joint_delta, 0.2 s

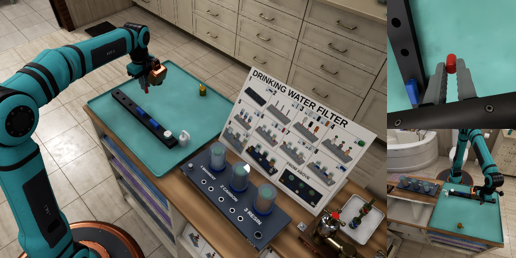R joints -11 7 99 0 74 107, 711 123 89, 0 0 -100, 99 -11 0, 14. Camera 48 -571 844, 55 38 -74, 54 -84 -3

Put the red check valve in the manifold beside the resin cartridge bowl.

R546451532500518384486
